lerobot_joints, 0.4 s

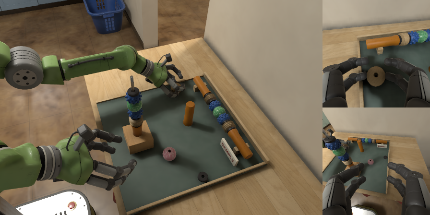R joints 2 -68 56 125 32 -71 96, 419 -163 228, 78 15 -60, 19 -98 0, 53, tips 18 -34 146, 18 34 147, -18 34 147, -18 -34 147. L joints 3 8 25 53 34 -43 73, 726 175 39, 78 -19 -60, -23 -97 0, 30, tips 18 23 131, 18 -23 131, -18 -28 131, -18 27 131. Torso joints 785. Base. Camera 402 -460 731, 23 61 -76, 94 -35 1
{"right_j1.pos": 1.7, "right_j2.pos": -67.7, "right_j3.pos": 55.7, "right_j4.pos": 124.7, "right_j5.pos": 31.5, "right_j6.pos": -71.5, "right_j7.pos": 96.5, "right_grip.pos": 42, "right_thumb_x.pos": 18.4, "right_thumb_y.pos": -34.2, "right_thumb_z.pos": 146.3, "right_index_x.pos": 18.4, "right_index_y.pos": 34.4, "right_index_z.pos": 146.7, "right_middle_x.pos": -18.4, "right_middle_y.pos": 34.1, "right_middle_z.pos": 146.7, "right_ring_x.pos": -18.4, "right_ring_y.pos": -33.9, "right_ring_z.pos": 146.7, "left_j1.pos": 3.1, "left_j2.pos": 8.4, "left_j3.pos": 25.3, "left_j4.pos": 52.9, "left_j5.pos": 33.6, "left_j6.pos": -42.8, "left_j7.pos": 72.6, "left_grip.pos": 24, "left_thumb_x.pos": 18.4, "left_thumb_y.pos": 23.2, "left_thumb_z.pos": 130.7, "left_index_x.pos": 18.4, "left_index_y.pos": -23.0, "left_index_z.pos": 130.5, "left_middle_x.pos": -18.4, "left_middle_y.pos": -27.5, "left_middle_z.pos": 131.0, "left_ring_x.pos": -18.4, "left_ring_y.pos": 27.5, "left_ring_z.pos": 131.1, "t1.pos": 785.3, "forward.pos": 0.0, "left.pos": 0.0, "turn_left.pos": 0.0}

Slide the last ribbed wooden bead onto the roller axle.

{"right_j1.pos": 1.7, "right_j2.pos": -67.7, "right_j3.pos": 55.7, "right_j4.pos": 124.7, "right_j5.pos": 31.6, "right_j6.pos": -71.5, "right_j7.pos": 96.5, "right_grip.pos": 42, "right_thumb_x.pos": 18.4, "right_thumb_y.pos": -34.3, "right_thumb_z.pos": 146.3, "right_index_x.pos": 18.4, "right_index_y.pos": 34.5, "right_index_z.pos": 146.7, "right_middle_x.pos": -18.4, "right_middle_y.pos": 33.8, "right_middle_z.pos": 146.4, "right_ring_x.pos": -18.4, "right_ring_y.pos": -33.8, "right_ring_z.pos": 146.4, "left_j1.pos": 3.1, "left_j2.pos": 8.4, "left_j3.pos": 25.3, "left_j4.pos": 52.9, "left_j5.pos": 33.6, "left_j6.pos": -42.7, "left_j7.pos": 72.5, "left_grip.pos": 15, "left_thumb_x.pos": 18.4, "left_thumb_y.pos": 18.9, "left_thumb_z.pos": 128.6, "left_index_x.pos": 18.4, "left_index_y.pos": -13.1, "left_index_z.pos": 126.4, "left_middle_x.pos": -18.4, "left_middle_y.pos": -16.4, "left_middle_z.pos": 126.8, "left_ring_x.pos": -18.4, "left_ring_y.pos": 16.4, "left_ring_z.pos": 126.8, "t1.pos": 785.3, "forward.pos": 0.0, "left.pos": 0.0, "turn_left.pos": 0.0}
